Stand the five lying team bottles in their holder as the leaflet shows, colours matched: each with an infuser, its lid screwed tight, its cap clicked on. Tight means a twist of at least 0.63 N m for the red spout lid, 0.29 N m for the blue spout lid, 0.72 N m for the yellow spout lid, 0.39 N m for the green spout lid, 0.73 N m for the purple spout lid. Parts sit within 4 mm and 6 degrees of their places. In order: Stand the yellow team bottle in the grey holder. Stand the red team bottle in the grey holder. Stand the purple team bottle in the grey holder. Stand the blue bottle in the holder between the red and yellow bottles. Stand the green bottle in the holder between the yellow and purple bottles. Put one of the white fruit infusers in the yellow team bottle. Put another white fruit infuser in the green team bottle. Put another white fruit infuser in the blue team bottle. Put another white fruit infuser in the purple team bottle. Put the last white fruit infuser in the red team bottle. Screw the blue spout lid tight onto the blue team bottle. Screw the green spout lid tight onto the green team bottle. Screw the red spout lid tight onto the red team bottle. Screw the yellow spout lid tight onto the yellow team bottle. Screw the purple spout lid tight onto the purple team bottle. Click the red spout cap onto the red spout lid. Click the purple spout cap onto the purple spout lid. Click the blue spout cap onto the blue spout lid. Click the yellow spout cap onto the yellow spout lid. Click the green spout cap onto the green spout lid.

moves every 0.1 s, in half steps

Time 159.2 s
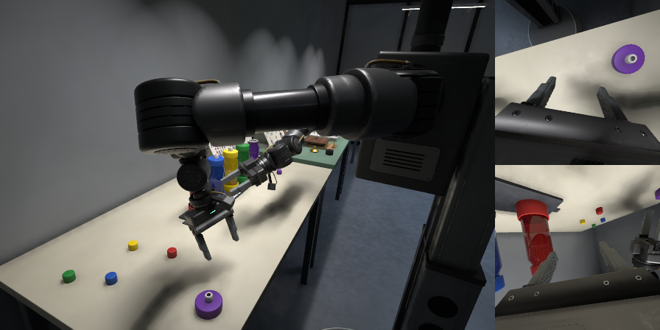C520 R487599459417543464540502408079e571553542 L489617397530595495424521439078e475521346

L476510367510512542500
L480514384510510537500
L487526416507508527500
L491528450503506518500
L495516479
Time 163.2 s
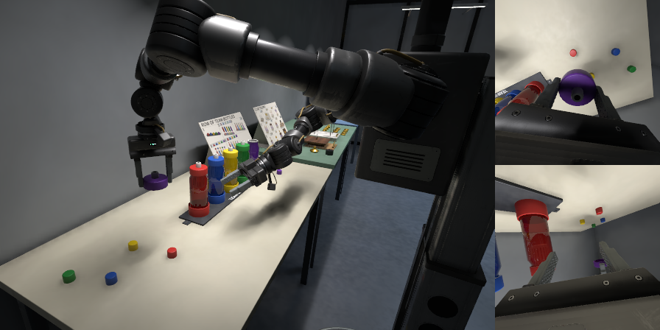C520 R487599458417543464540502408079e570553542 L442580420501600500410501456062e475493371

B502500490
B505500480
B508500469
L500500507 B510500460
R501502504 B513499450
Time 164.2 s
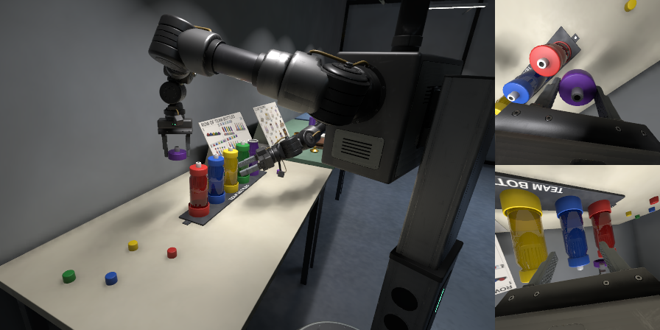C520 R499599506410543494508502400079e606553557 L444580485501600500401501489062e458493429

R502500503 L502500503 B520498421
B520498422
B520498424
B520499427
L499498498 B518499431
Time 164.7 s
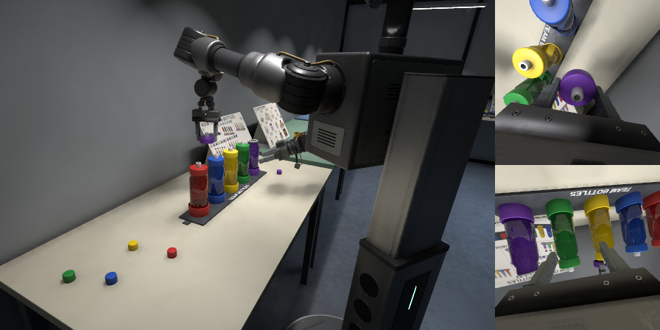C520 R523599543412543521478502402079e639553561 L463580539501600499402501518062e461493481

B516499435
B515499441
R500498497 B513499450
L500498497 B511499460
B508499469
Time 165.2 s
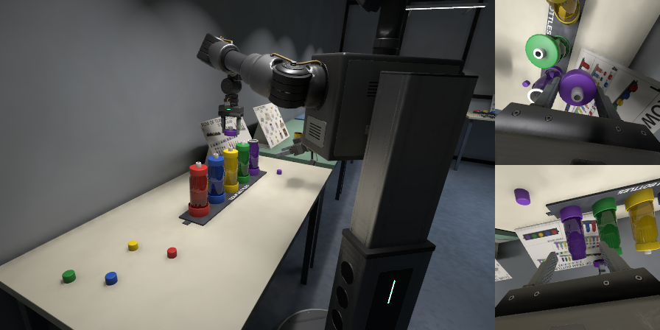C520 R545599564418543539458502409079e663553557 L486580573501600499408501539062e471493516

L497500495 B505500479
R498500497 L497498495 B503500489
R497498495 L497498495
hold
hold
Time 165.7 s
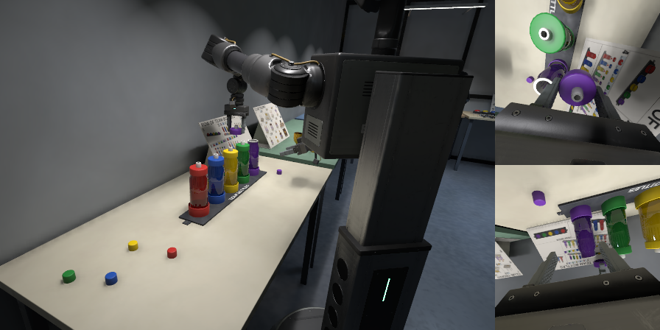C520 R549599567420543542454502411079e667553556 L491580578501600499409501542062e474493522

hold
R498500501500500500505 L503500500500498500500
R486504505 L514500502500482500500
R467508509 L530502503500462500500
R434516518500498500500 L555506508500434500500e526500519
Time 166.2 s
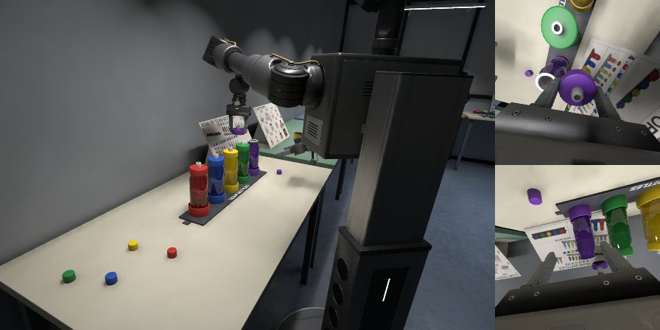C520 R545600569420543542455502411084e664554556 L495581579501600500403501525062e474494523

R408524526498498501500 L571508510498412501500e536504526
R391530534498498501500 L584508514498400501500e538516529
R391530534498498501500 L580514512500402500500e538518529
R407530532 L555522508500432500500e530510521
R427530528 L527528503500466500500e515512511
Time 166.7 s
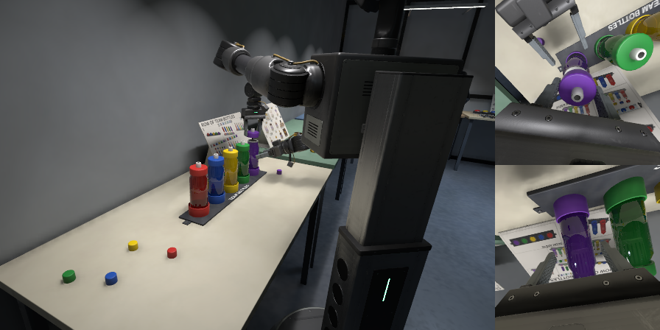C520 R520608577419542540456501410084e639557552 L511584581500600500410500456062e484496530

R440530526 L507520500e506508505
R444530525
R455524523
R467518516
R484508509
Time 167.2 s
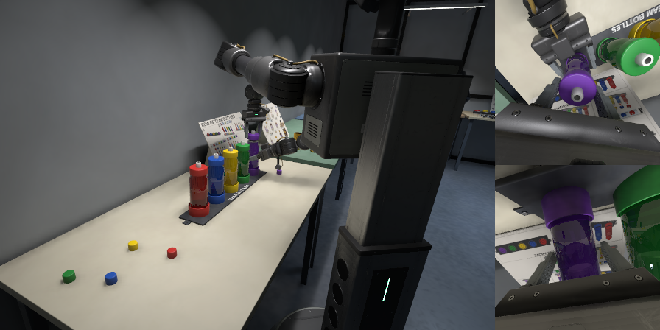C520 R508614583419543540456501410084e624560546 L512586581501600500411501454062e484497530

hold
hold
hold
hold
L502504499501498502500
L500510497
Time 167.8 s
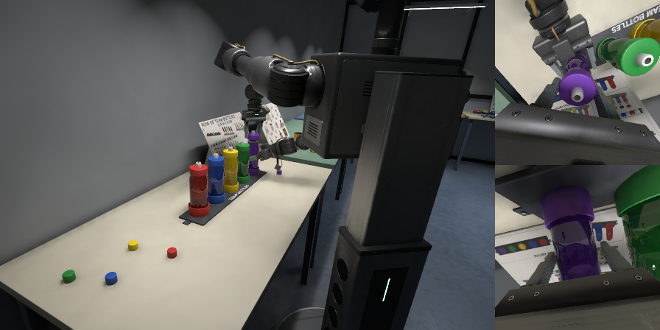C520 R508614583419543540456501410084e623560545 L512587581500600500411500454062e484497530

L502518499
R500500500500500500464 L500524500
R500500500 L500528500
L500526500500506500507
L502518499500536500500
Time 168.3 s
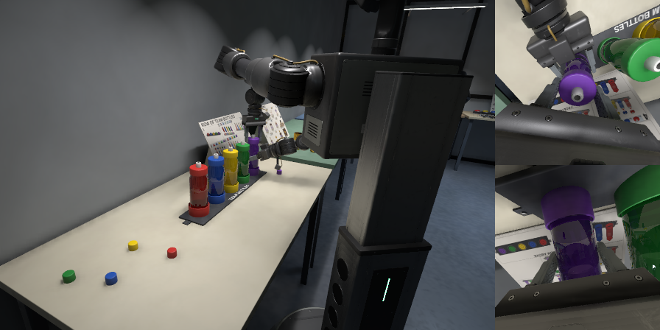C520 R508614583419543540456501410066e623560545 L512592581500600500411500454063e484501531

L499512498500574500500
L499512498500604500500e508482501
L500512500500620500500e514474502
L500510500500630500500e512484503
L500510500500632500500e507496503
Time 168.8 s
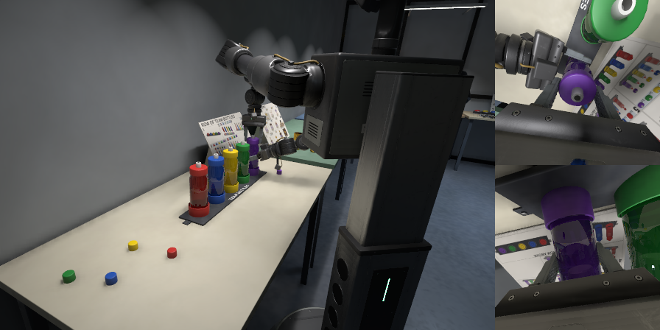C520 R508614583419542540456501410066e622560545 L512592581501600500407501537063e486496531

L500510500500630500500e501504502
L500510500500628500500e501504502
L500510500501630502500e502508503
L500510500501630502490e500502500
L500510500500632500500e500504500
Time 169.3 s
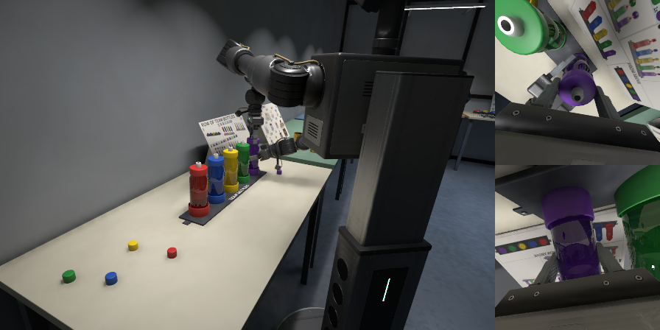C520 R508614583419542540456501410065e622560545 L512592581500600500492500600063e487496531

L500508500500630500500e501504502
L500508500500630500500e497506500
L499508498502630499500e498506501
L499508498502630499500e497502500
L500508500502630499500e497504500
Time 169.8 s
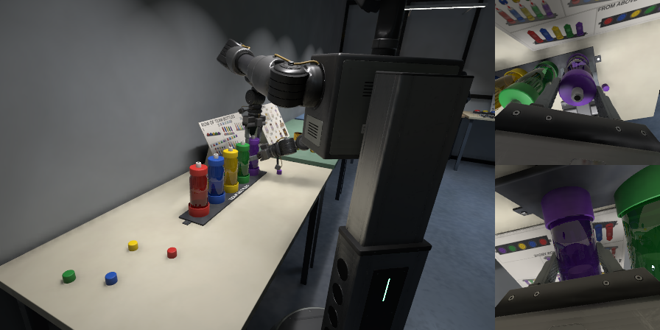C520 R508614583419543540456502410065e622560545 L512592581500600500586501551062e487496531

L500508500500630500500e497506500
L500506500500630500500e497504500
L500506500500630497500e494506499
L499506498500630497500e494506499
L499506498500632497500e496500498
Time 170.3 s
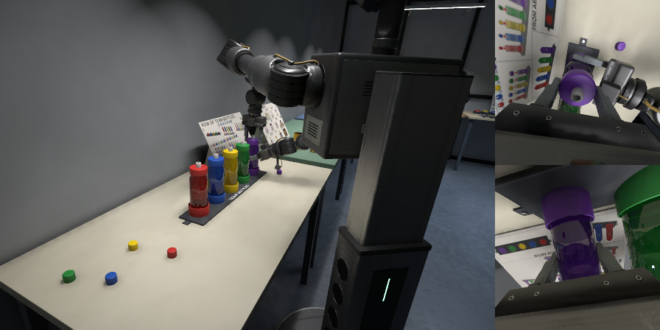C520 R508614583419543540456501410065e622560545 L512593581499600500584501446062e487496531

L500506500499630498500e496502498
L500506500499630498500e497504500
L500506500499628498500e497506500
L499506498499628498500
L499504498499628498500
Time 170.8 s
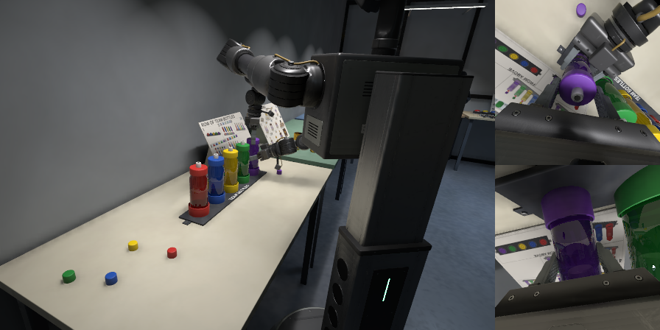C520 R508614583419543540456501410065e622560545 L512593581500600501489500401062e487495531

L499504498500618500500
L499504498500600500500
L499504498500564500500
hold
hold
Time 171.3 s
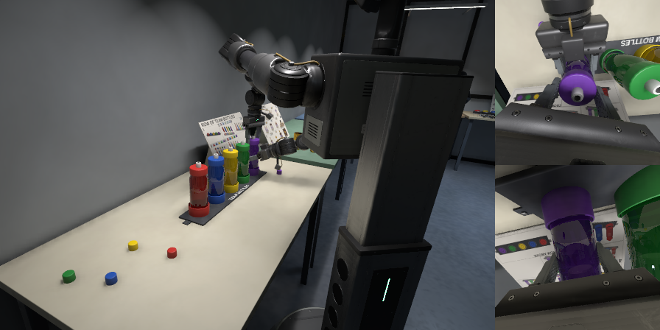C520 R508614583419543540456501410065e622560545 L512593581500600501428501431062e489491531

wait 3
R501500502
hold
hold
L500502500498498501510
L500500500498490501500
L499500498500460500500
L499500498500426500500
